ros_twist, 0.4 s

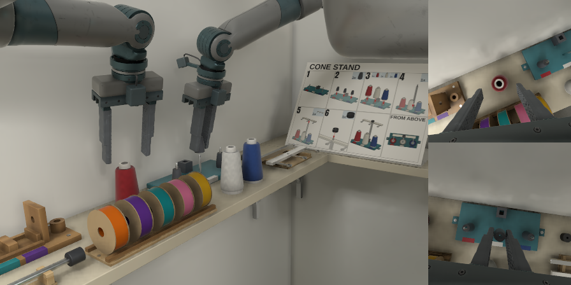R 645 -72 97, 25 5 -97, 20 -98 0, 26. L 577 165 137, 26 -2 -97, -6 -100 0, 76. Base. Camera -198 538 365, 76 -60 -25, -62 -78 -4

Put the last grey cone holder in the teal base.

right_twist: {linear: {x: 0.002, y: 0.001, z: -0.103}, angular: {x: 0.00, y: 0.00, z: 0.00}}
right_gripper: {position: 0.016}
left_twist: {linear: {x: 0.000, y: 0.000, z: 0.000}, angular: {x: 0.00, y: 0.00, z: 0.00}}
left_gripper: {position: 0.076}
cmd_vel: {linear: {x: 0.000, y: 0.000}, angular: {z: 0.000}}
